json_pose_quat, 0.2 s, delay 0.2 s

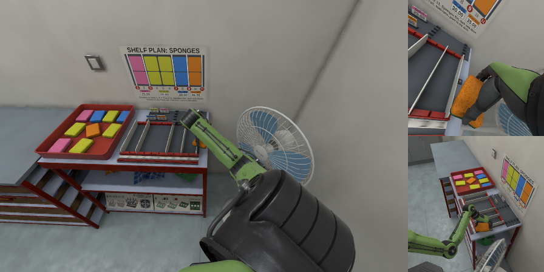R 497 -492 115, -9 -4 -100, 37 -93 0, 96, tips 16 -9 124, 21 103 125, 4 104 125, -13 99 121. Base. Head -49 46. Camera 103 -61 716, 46 -52 -72, -75 -66 0
{"arm": {"position": [0.497, -0.492, 0.115], "rotation": [0.009, 0.981, 0.189, -0.048], "gripper": 0.096, "thumb": [0.016, -0.009, 0.124], "index": [0.021, 0.103, 0.125], "middle": [0.004, 0.104, 0.125], "ring": [-0.013, 0.099, 0.121]}, "base": [0.000, 0.000, 0.000], "head": [-0.851, 0.798]}

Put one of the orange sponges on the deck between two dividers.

{"arm": {"position": [0.566, -0.467, 0.101], "rotation": [-0.004, 0.950, 0.309, -0.036], "gripper": 0.094, "thumb": [0.015, -0.006, 0.125], "middle": [0.004, 0.103, 0.126], "ring": [-0.013, 0.097, 0.122]}, "base": [0.000, 0.000, 0.001], "head": [-0.850, 0.798]}
